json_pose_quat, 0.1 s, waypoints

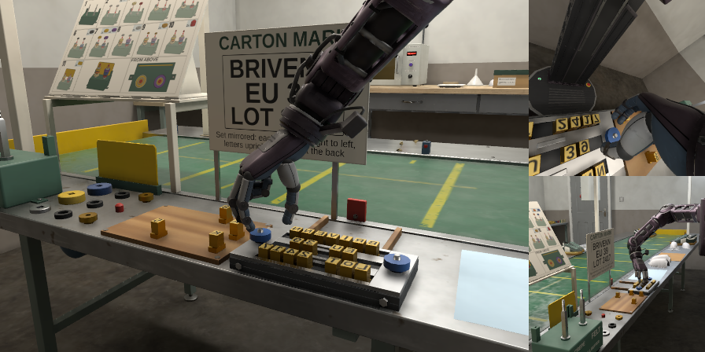R 406 -116 52, 5 1 -100, -67 74 -3, 38, tips 13 14 104, 20 64 105, 5 65 105, -8 34 55, -18 33 50. Base. Camera -54 -371 242, 84 48 -24, 49 -87 -1
{"arm": {"position": [0.406, -0.116, 0.052], "rotation": [0.026, -0.358, 0.933, -0.005], "gripper": 0.038, "thumb": [0.013, 0.014, 0.104], "index": [0.020, 0.064, 0.105], "middle": [0.005, 0.065, 0.105], "ring": [-0.008, 0.034, 0.055], "little": [-0.018, 0.033, 0.050]}, "base": [0.000, 0.000, 0.000]}

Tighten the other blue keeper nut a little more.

{"arm": {"position": [0.408, -0.143, 0.052], "rotation": [0.033, -0.523, 0.852, -0.016], "gripper": 0.039, "thumb": [0.013, 0.013, 0.104], "index": [0.020, 0.065, 0.105], "middle": [0.006, 0.066, 0.105], "ring": [-0.008, 0.034, 0.054], "little": [-0.017, 0.032, 0.048]}, "base": [0.000, 0.000, -0.001]}
